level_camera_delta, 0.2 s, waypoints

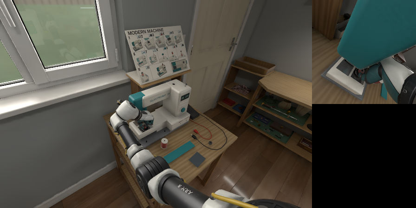R -43 604 579, 4 100 4, 74 -5 67, 8, tips 15 29 125, 16 60 126, 6 44 68, -10 41 61, -21 40 55. Base. Head -33 34. Camera 1415, 2 61 79, 100 -4 0

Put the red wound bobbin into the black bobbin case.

R500503500500500500492t501506499i501494498m500500500r500500500l501499501 B500500500 E501500
